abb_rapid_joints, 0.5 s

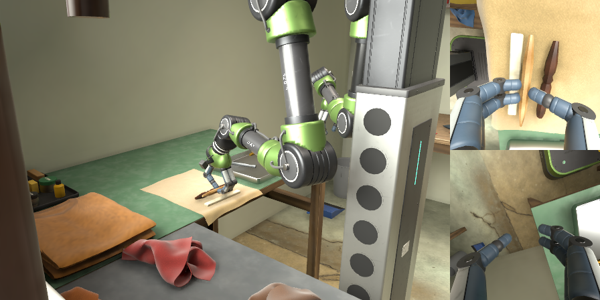R joints 38 -2 116 -36 -93 -124, 343 -506 107, 0 -1 -100, 22 98 -1, 44, tips 0 -31 145, 12 30 147, -12 30 147. L joints -20 -24 120 -14 -59 -157, 365 142 22, 0 0 -100, 100 -1 0, 9, tips 0 13 129, 12 -13 131, -12 -13 131. Torso joints 619. Base. Camera -468 974 534, 66 -68 -30, -72 -69 -1
T_ROB_R: MoveAbsJ [37.6,-2.3,116.3,-35.9,-93.4,-123.8], vmax, fine, tool0;
T_ROB_R: g_MoveTo 43.5;
T_ROB_R: Set_thumb [0.0,-30.9,145.2];
T_ROB_R: Set_index [11.5,29.7,146.5];
T_ROB_R: Set_middle [-11.5,29.7,146.5];
T_ROB_L: MoveAbsJ [-20.0,-23.8,120.5,-14.5,-59.4,-157.2], vmax, fine, tool0;
T_ROB_L: g_MoveTo 9.3;
T_ROB_L: Set_thumb [0.0,13.2,129.1];
T_ROB_L: Set_index [11.5,-13.1,130.8];
T_ROB_L: Set_middle [-11.5,-13.3,130.6];
Set_torso [619.4];
Set_base [0.0,0.0,0.0];

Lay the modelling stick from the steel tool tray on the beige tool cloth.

T_ROB_R: g_MoveTo 43.4;
T_ROB_R: Set_thumb [0.0,-31.2,145.2];
T_ROB_R: Set_index [11.5,29.5,146.0];
T_ROB_R: Set_middle [-11.5,29.5,146.0];
T_ROB_L: MoveAbsJ [-19.5,-24.1,118.9,-14.6,-57.3,-157.2], vmax, fine, tool0;
T_ROB_L: g_MoveTo 0.0;
T_ROB_L: Set_thumb [0.0,9.6,127.4];
T_ROB_L: Set_index [11.5,-9.1,128.8];
T_ROB_L: Set_middle [-11.5,-9.3,128.6];
Set_base [0.1,0.0,0.0];
